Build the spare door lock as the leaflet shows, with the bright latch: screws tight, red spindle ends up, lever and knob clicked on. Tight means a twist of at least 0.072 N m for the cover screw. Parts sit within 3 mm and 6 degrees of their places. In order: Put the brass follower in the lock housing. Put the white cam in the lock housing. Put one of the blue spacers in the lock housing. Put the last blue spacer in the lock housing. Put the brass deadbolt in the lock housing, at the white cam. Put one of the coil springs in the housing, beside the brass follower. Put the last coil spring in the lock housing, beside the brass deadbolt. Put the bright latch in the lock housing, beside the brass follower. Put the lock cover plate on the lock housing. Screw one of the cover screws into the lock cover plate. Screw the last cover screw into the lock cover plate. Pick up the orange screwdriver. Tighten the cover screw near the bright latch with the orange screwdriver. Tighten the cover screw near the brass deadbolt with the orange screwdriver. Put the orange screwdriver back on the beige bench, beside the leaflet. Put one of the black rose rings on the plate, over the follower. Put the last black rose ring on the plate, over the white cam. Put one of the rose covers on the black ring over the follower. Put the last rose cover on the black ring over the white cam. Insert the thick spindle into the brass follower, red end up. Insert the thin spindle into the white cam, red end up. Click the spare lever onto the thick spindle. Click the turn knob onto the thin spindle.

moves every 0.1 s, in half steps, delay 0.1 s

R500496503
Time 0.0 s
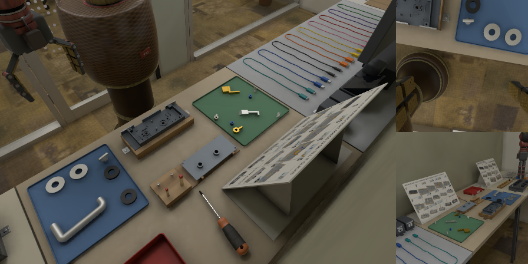C550 R403601378500600500441500419132e405457451

B503498500
B510493500
R500498500 B519486500
B528480500
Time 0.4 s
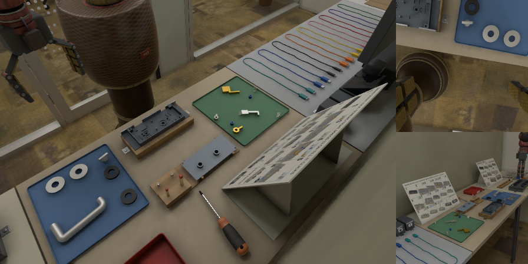C550 R404601374500600499441499419132e406458446

B534476500
B537474500
B536474500
B532477500
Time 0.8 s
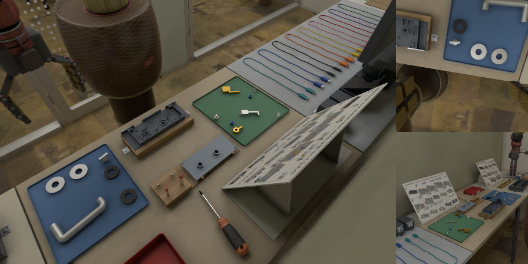C550 R411602353500600500441500419132e412458429

B526482500
B517488500
hold
hold
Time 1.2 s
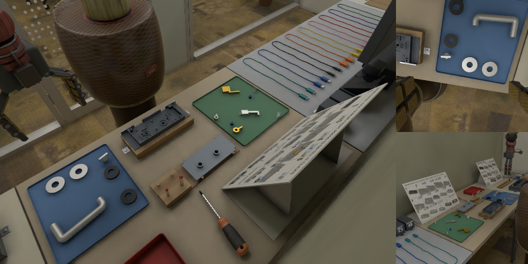C550 R413602346500600500441500419132e415457421

R505494510
R535488524497500497500
R571482544495500493500
R592476562494498492500
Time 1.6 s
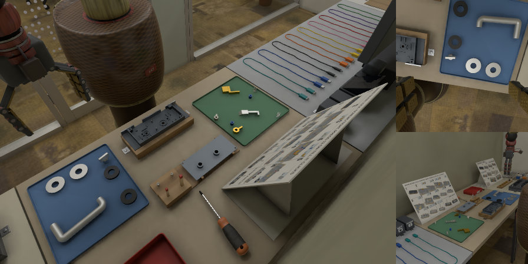C550 R420600352502600498441500420132e417455426

R599472572492498490500
R601470576494498489500
R600470575494500489500
R599470572495500487500
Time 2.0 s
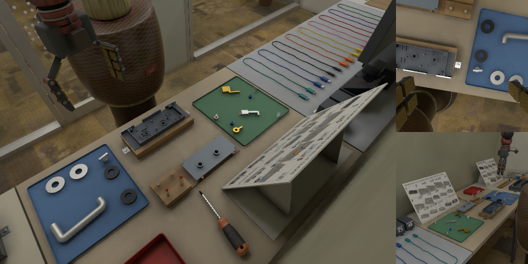C550 R441594367508599492441498419132e422448442

R601470573495498487500
R601470573495498487500
R601470573495498487500
R601470573495498487500
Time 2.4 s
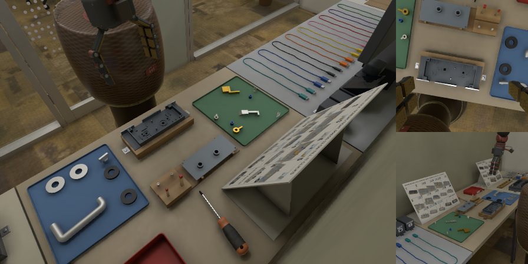C550 R463589382515598487441498419132e424445457

R601470573495498487500
R601470573495498487500
R597472569495498487500
R585474561497498489500
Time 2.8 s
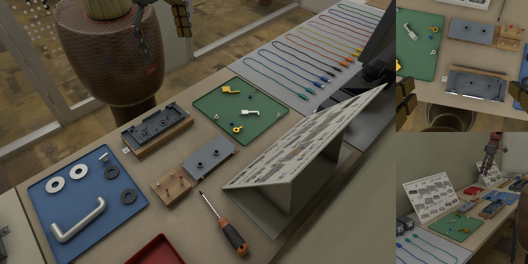C550 R484583397521596483442498419132e423443467

R569478549497498489500
R540486531
hold
hold
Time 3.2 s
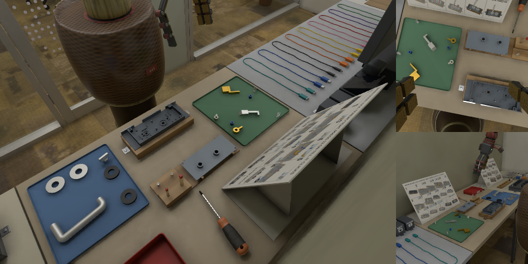C550 R494580404525595481442499418132e422442470

hold
hold
hold
R496494499
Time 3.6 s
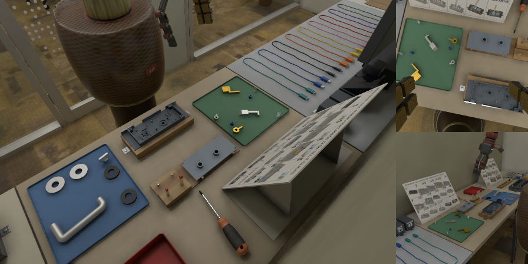C550 R494580404526595481442500418132e422442470

hold
hold
hold
R497500500
R497510500e504510496
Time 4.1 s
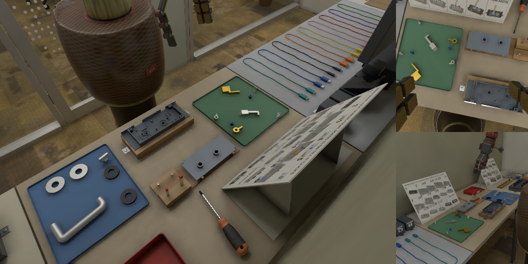C550 R494580404526595481443500418132e422442470

R497522500e504524496
R497534500e504536496
R497544500e507540493
R497546500e508542491
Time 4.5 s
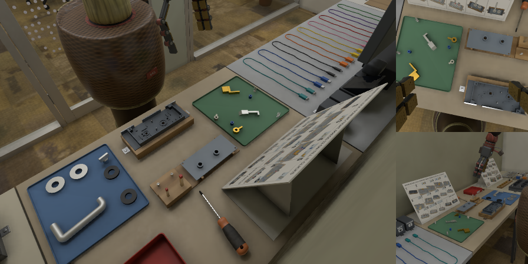C550 R494588404526595481443500418132e423449469

R497540500e504540496
R497536500e503540497
R497534500e501538499
R497536500e503538497
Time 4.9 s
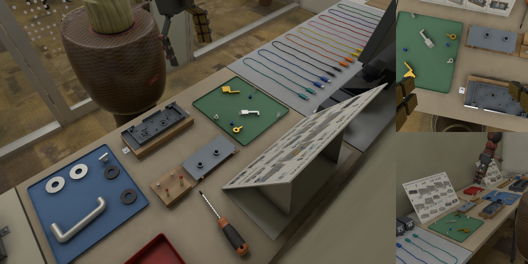C550 R494597404526595481443500418132e423457469

R497534500e503538497
R497534500e503538497
R497532500e501538499
R497534500e503538497
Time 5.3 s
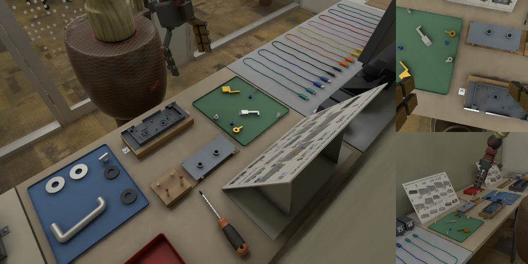C550 R494606404526595481443500418132e423465469

R497534500e503538497
R497534500e503538497
R497532500e501538499
R499534501e503538497
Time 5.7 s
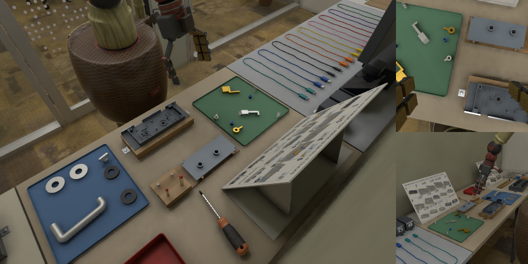C550 R494612404526595482443500418132e423473469

R499534501e503538497
R497532500e501536499
R497524500e497534503
R497512500e496524504
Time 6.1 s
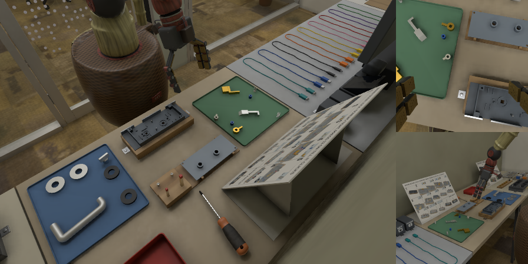C550 R494620404526595481443500418132e422481469

hold
hold
hold
hold
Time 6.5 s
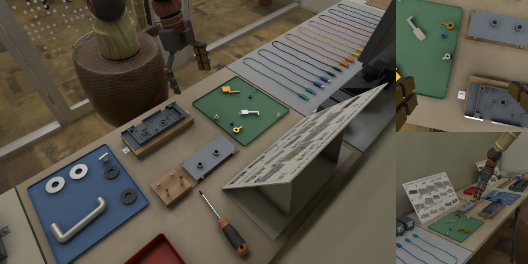C550 R494620404526595481443500418132e422482470

R501500499500504500460
R514508491503522503460
R529518483506542505460
R542526478509554508500
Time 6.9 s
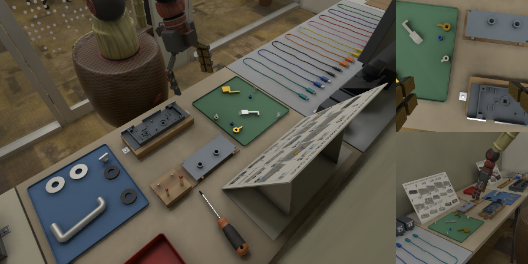C550 R497622402521596480430500428131e427483465

R546530477509560508460
R547528478510564507460
R547528478510566504460
R546528477511566502460
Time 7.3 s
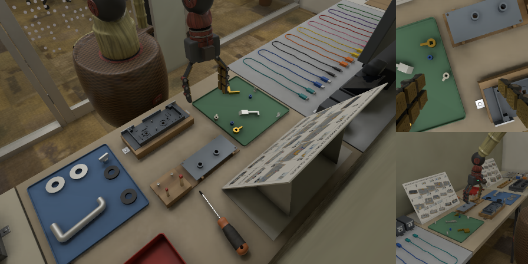C550 R508629397506598481406499467099e443487455

R546528477511566502460
R549528477511566499460
R549528477511564497460
R547528478511564497460
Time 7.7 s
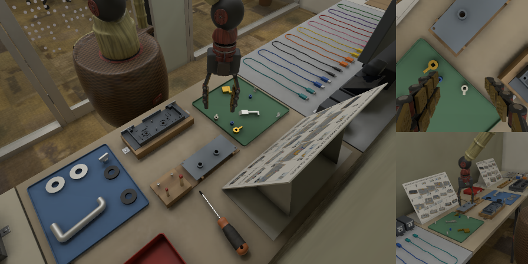C550 R518636392497599489401499515062e458495444

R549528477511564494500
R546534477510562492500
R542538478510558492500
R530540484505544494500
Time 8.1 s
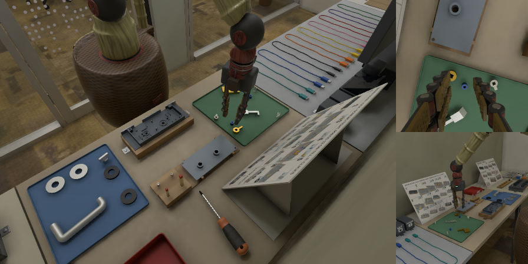C550 R529643387498600499418499558032e468504435

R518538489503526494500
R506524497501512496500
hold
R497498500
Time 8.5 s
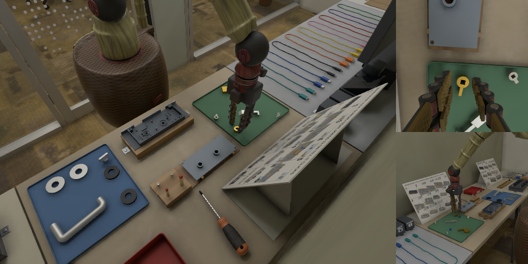C550 R531649386500600501426500568032e471507432

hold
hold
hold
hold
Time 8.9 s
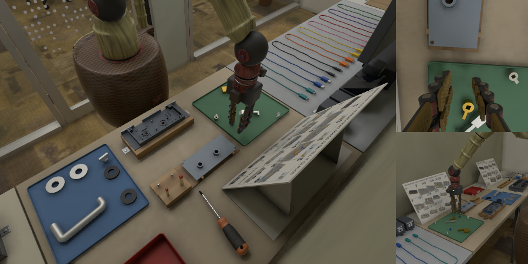C550 R531649386500600501426500567032e471507432

hold
R511496518500494500500
R523496537500486500500
R532496548500482500500
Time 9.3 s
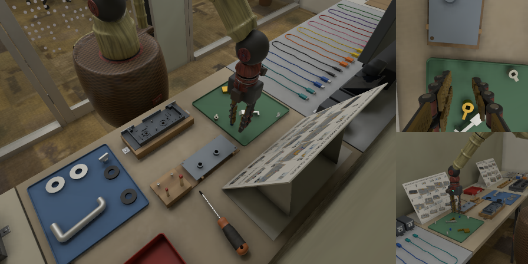C550 R534649390500600501423500564032e472507434

R535496551500482500500
R530496544500484500500
R521496533499488499500
R509496517
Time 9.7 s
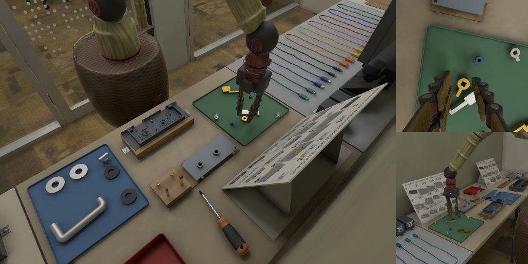C550 R541649399500600500416500555032e475507439

R500496506501498499500
hold
hold
R497512500500502500500
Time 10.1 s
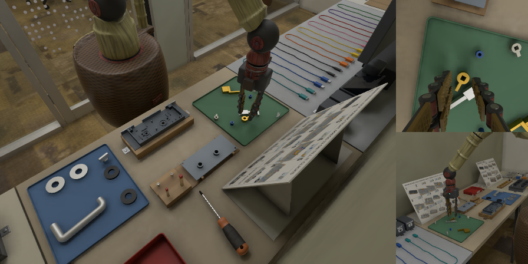C550 R541649400500600500416500554032e475507439

R497526500
R499530499500502500500
R504520496
R507508493
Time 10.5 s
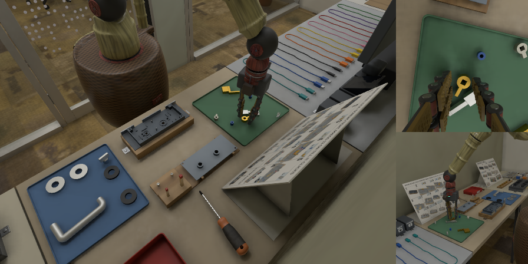C550 R542655399500600500416500555032e478511437

R511500491
R512498490500502500500
R511496491500506500500
R504496496500520500500
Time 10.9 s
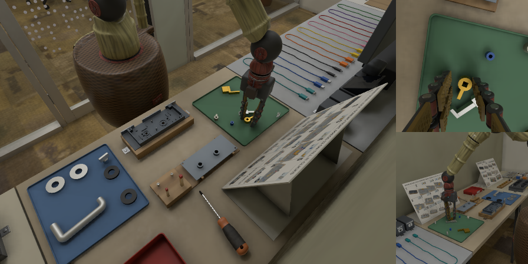C550 R544655397499600500417499556032e480512436

R497496497499534499500
R494498500499544499500
R494496500500546500500
R494498500500540500500
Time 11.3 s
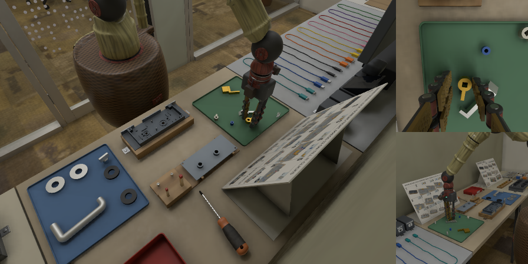C550 R544655397500600500440500580032e480512436

R496498499500530500500
R497498500500516500500
hold
R497496500
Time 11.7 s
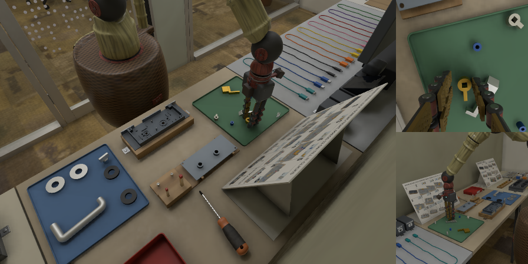C550 R544655397500600500449500586032e480512436

hold
hold
R497498503
R497500503501500499479
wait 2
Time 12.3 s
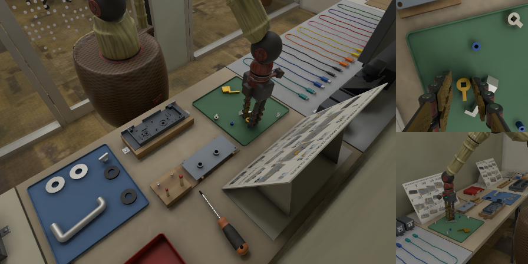C550 R544656398500600500449500586032e480512436

hold
hold
hold
hold
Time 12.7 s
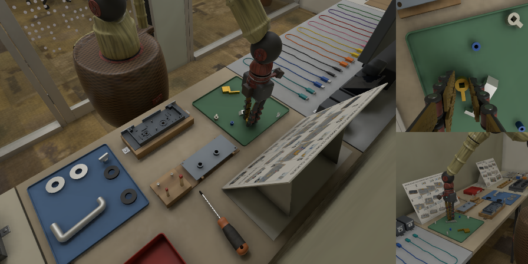C550 R544656398500600500449500586020e480512436

hold
hold
hold
hold
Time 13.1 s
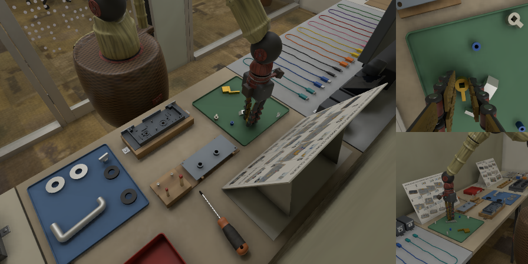C550 R544656397500600500449500586020e480512436

hold
R497472500
R487448499
R449442497
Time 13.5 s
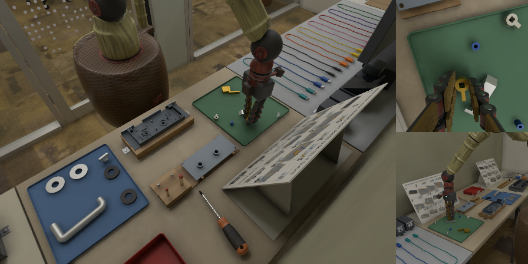C550 R543651397500600500449500586019e477509437

R406456493500498500500
R383470488500496500500
R379478487500494500500
R378484488500494503500
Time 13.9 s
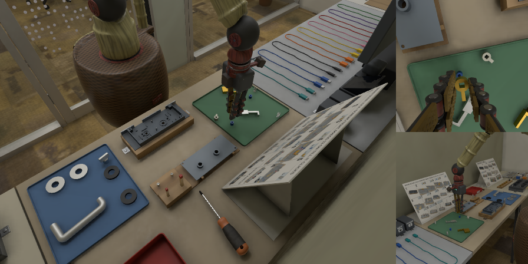C550 R522644395502600500446501584019e462500440

R376484490500496503500
R378482488500496503500
R375484489500496503500
R376484487500494503500
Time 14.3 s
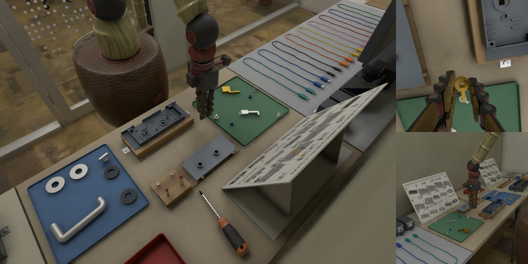C550 R496641393501600500444501583019e447493443

R381486488
R388490489500496503500
R401498493500496503500
R429510495
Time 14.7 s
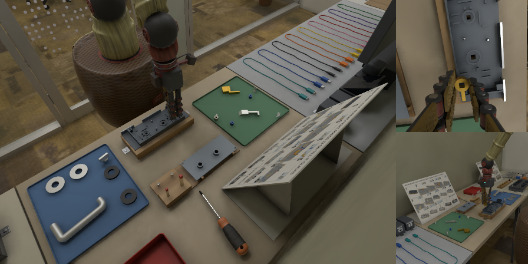C550 R472640391502600501441500581019e435490446

R457520496
R483518498
R494508500499498501500
R499500501
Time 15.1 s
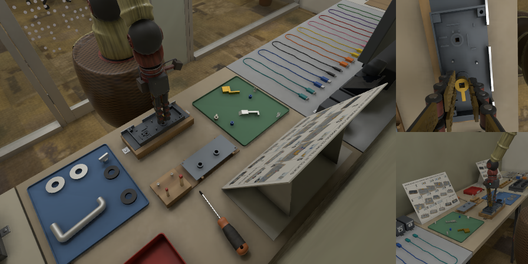C550 R467643390500600500440500580019e435491444

hold
hold
hold
hold
R500498500
